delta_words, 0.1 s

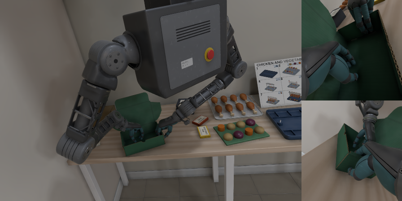R -44 654 870, -26 96 3, -96 -27 8, 6, tips 16 45 121, 24 63 125, 7 68 127, -10 43 55. L -201 662 896, 0 100 0, -78 0 -63, 24, tips 15 -27 124, 23 -66 125, 6 -66 125, -10 -40 66. Base. Camera 680, -8 42 90, 98 18 0

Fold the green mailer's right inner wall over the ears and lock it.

R right 1 down 4 near 1 tipright 3 close 6t502504498i499494498m500494498r500501501 L right 0 open 1t500500500i501500500m500501500r500500500
